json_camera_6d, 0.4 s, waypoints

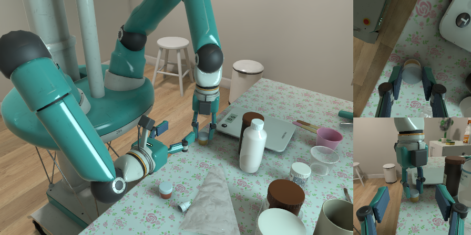R 3 36 746, 59 -42 69, 81 33 -49, 70. L 80 46 878, -2 85 53, 99 10 -12, 31. Camera 543, 2 -85 -53
{"right": {"position": [0.003, 0.036, 0.746], "rotation": [0.020, -0.845, -0.535, 0.810, 0.327, -0.487], "gripper": 0.070}, "left": {"position": [0.080, 0.046, 0.878], "rotation": [0.156, -0.524, 0.837, 0.988, 0.097, -0.123], "gripper": 0.031}}

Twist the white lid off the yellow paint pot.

{"right": {"position": [0.003, 0.036, 0.746], "rotation": [0.019, -0.845, -0.534, 0.810, 0.326, -0.487], "gripper": 0.070}, "left": {"position": [0.079, 0.054, 0.884], "rotation": [0.170, -0.524, 0.835, 0.985, 0.105, -0.134], "gripper": 0.000}}
